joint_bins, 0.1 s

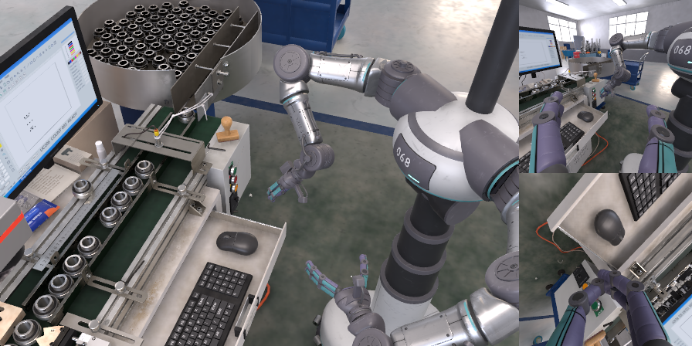R joints 94 52 42 131 -156 -76 96, 302 -234 836, 54 -27 -80, 84 20 50, 0, tips 0 6 92, 8 -2 95, -8 -2 95. L joints 111 42 36 80 29 -79 -39, 353 115 1036, -20 -98 -7, -98 21 -7, 83, tips 0 50 96, 8 -49 97, -8 -49 97. Torso joints 335. Camera 675 498 1743, -30 -64 -71, -90 43 -1

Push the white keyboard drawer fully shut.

126 117 127 125 129 125 123 0 128 128 128 128 128 128 128 128 128 128 128 128 128 128 128 128 255 128 128 128 128 128 128 128 128 128 128
